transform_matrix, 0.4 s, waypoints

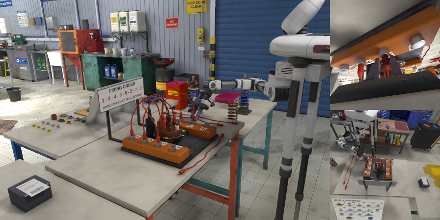R 652 224 107, 7 61 -79, -99 10 -1, 28. Base. Camera -292 1429 662, 67 -68 -31, -72 -69 -4
matrix: -0.079 -0.994 0.069 0.652 -0.786 0.105 0.610 0.224 -0.614 -0.006 -0.790 0.107; gripper: 0.028
base: 0.000 0.000 0.000

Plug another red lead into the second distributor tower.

matrix: -0.229 -0.974 0.003 0.649 -0.813 0.193 0.550 0.181 -0.536 0.123 -0.835 0.134
